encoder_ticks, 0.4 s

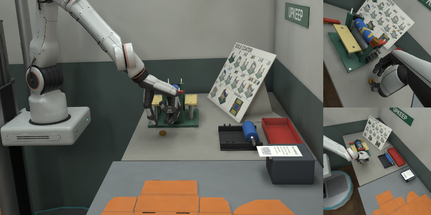R joints 30 8 123 40 46 -108, 539 -132 56, 0 -1 -100, 89 46 0, 32, tips 22 41 176, 34 94 178, 9 93 178, -14 57 93, -30 55 84. Torso joints 441. Base. Camera 669 -1569 532, -9 96 -28, 100 8 -5
2386,2139,3444,2504,2570,822,32,22,41,176,34,94,178,9,93,178,-14,57,93,-30,55,84,441,0,0,2048

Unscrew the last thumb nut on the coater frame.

2316,2022,3509,2428,2394,1232,13,23,53,173,33,87,177,8,87,176,-14,57,88,-29,57,79,441,0,0,2048
